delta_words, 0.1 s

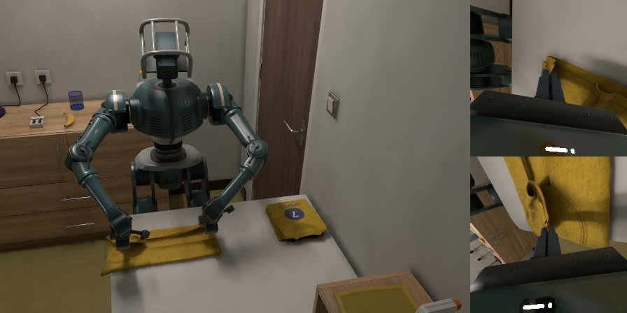R -383 1221 1393, -13 83 55, 15 56 -81, 2. L -75 1262 1553, -14 79 60, 20 62 -76, 3. Base. Camera 2077, 2 51 86, 100 -3 0

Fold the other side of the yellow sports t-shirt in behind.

R right 2 down 21 near 11 tipnear 1 cw 1 tipleft 1 close 2 L right 1 down 4 near 2 tipaway 1 close 1 B500500500
